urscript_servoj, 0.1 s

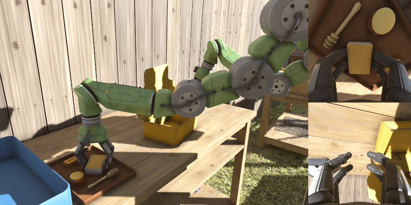R joints 0 -34 68 89 136 126 45, 481 -196 139, 37 1 -93, -2 100 0, 36, tips 18 -26 146, 18 26 146, -18 26 146, -18 -26 146. L joints 23 25 29 42 41 -119 -130, 578 406 25, 0 0 -100, 85 53 0, 51, tips 18 33 146, 18 -34 146, -18 -33 147, -18 34 146. Torso joints 711. Base. Camera 30 887 480, 51 -80 -32, -84 -54 0
servoj([0.0052, -0.6019, 1.1954, 1.5477, 2.3823, 2.1933, 0.7825]) # right
rq_move(182) # right
set_thumb([0.018, -0.026, 0.146]) # right
set_index([0.018, 0.026, 0.146]) # right
set_middle([-0.018, 0.026, 0.146]) # right
set_ring([-0.018, -0.026, 0.146]) # right
servoj([0.3985, 0.4443, 0.5145, 0.7292, 0.7115, -2.0829, -2.2761]) # left
rq_move(152) # left
set_thumb([0.018, 0.033, 0.146]) # left
set_index([0.018, -0.034, 0.146]) # left
set_middle([-0.018, -0.033, 0.147]) # left
set_ring([-0.018, 0.034, 0.146]) # left
set_torso([0.711])
set_base([0.000, 0.000, 0.0000])

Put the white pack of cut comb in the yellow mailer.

servoj([0.0058, -0.6031, 1.1952, 1.5491, 2.3830, 2.1931, 0.7823]) # right
rq_move(181) # right
set_index([0.018, 0.026, 0.147]) # right
set_middle([-0.018, 0.025, 0.146]) # right
servoj([0.3984, 0.4183, 0.6043, 0.7361, 0.7743, -2.1897, -2.2128]) # left
rq_move(183) # left
set_thumb([0.018, 0.022, 0.144]) # left
set_index([0.018, -0.017, 0.143]) # left
set_middle([-0.018, -0.016, 0.143]) # left
set_ring([-0.018, 0.016, 0.143]) # left
